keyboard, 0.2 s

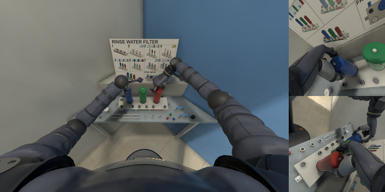R 104 560 442, 1 100 0, -92 1 -39, 50, tips 15 13 124, 24 78 126, 6 79 125, -10 40 61, -21 39 55. L -126 560 447, 0 100 -1, 22 -1 -97, 51, tips 16 -11 124, 24 -77 125, 6 -77 125, -10 -40 63, -21 -39 57. Base. Head 0 55. Camera 737, 0 82 57, 100 0 0

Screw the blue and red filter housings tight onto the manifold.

R> w1 e23 x14 ring 0 0 -1 little 0 0 -1 L> d1 s1 e23 x15 thumb 0 -1 0 index 0 1 0 middle 0 2 0 ring 0 0 -1 little 1 -1 -2
